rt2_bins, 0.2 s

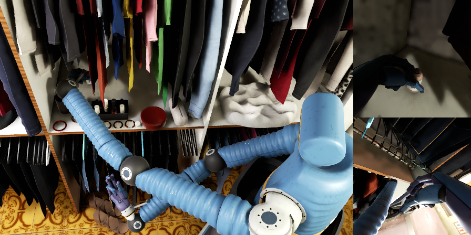R 653 317 787, 32 -4 95, 94 -12 -32, 45, tips 14 11 144, 24 71 143, 6 71 142, -9 32 70. L 1086 45 949, -8 -80 -59, -99 11 0, 36, tips 15 -19 145, 24 -69 142, 6 -71 142, -9 -34 60. Camera 115 751 2058, 34 -55 -77, -79 -61 9

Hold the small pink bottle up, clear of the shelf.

0 128 128 128 128 128 128 132 129 124 127 128 131 128 128 132 128 128 128 128 128 132 132 128 128 128 208 128 128 128 128 128 128 128 128 128 128 127 126
